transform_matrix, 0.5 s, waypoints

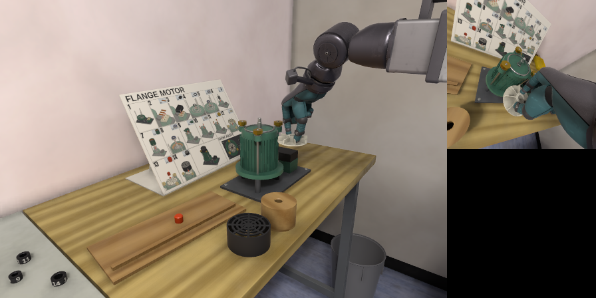R 661 -118 991, -1 0 -100, 82 -57 -1, 0, tips 14 37 123, 15 70 123, 7 32 71, -8 28 64, -17 31 56. Base. Camera 387 511 1194, 58 -74 -33, -80 -60 -4
matrix: 0.566 0.824 -0.005 0.661 0.824 -0.566 0.002 -0.118 -0.001 -0.006 -1.000 0.991; gripper: 0.000; thumb: 0.014 0.037 0.123; index: 0.015 0.070 0.123; middle: 0.007 0.032 0.071; ring: -0.008 0.028 0.064; little: -0.017 0.031 0.056
base: 0.000 0.000 0.000

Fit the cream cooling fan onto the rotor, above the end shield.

matrix: 0.482 0.876 -0.005 0.726 0.876 -0.482 0.009 -0.122 0.006 -0.008 -1.000 1.048; thumb: 0.017 0.055 0.115; index: 0.018 0.051 0.119; middle: 0.007 0.032 0.070; little: -0.017 0.031 0.057
